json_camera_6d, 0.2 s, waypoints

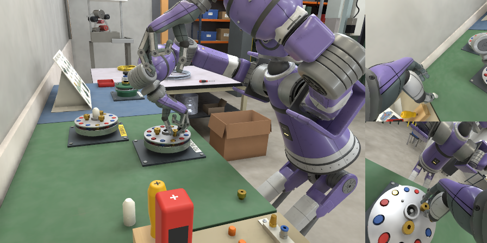R -26 33 940, -2 94 35, 99 -4 14, 9, tips 6 34 122, 26 58 125, 5 58 124, -11 43 56. L -38 -122 607, -2 94 34, 99 -2 10, 44, tips 15 -17 124, 24 -77 126, 6 -76 125, -10 -40 66. Base. Camera 436, 2 -94 -34
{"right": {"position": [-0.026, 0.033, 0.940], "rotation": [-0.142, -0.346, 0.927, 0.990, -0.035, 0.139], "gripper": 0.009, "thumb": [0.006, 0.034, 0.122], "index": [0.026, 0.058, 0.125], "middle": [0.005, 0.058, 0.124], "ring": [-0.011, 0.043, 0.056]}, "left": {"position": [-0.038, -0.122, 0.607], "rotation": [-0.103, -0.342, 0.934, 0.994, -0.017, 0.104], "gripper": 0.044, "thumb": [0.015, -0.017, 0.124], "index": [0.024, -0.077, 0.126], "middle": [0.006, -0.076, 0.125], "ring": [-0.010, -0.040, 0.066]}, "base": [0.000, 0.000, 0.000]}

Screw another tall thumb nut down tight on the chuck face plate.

{"right": {"position": [-0.027, 0.031, 0.942], "rotation": [0.024, -0.341, 0.940, 0.999, 0.029, -0.015], "gripper": 0.000, "thumb": [0.026, 0.062, 0.110], "index": [0.021, 0.043, 0.118], "middle": [0.005, 0.046, 0.118], "ring": [-0.011, 0.043, 0.056]}, "left": {"position": [-0.037, -0.122, 0.608], "rotation": [-0.104, -0.341, 0.934, 0.994, -0.017, 0.104], "gripper": 0.044, "thumb": [0.015, -0.017, 0.124], "index": [0.024, -0.077, 0.126], "middle": [0.006, -0.076, 0.125], "ring": [-0.010, -0.040, 0.066]}, "base": [0.000, 0.000, 0.000]}
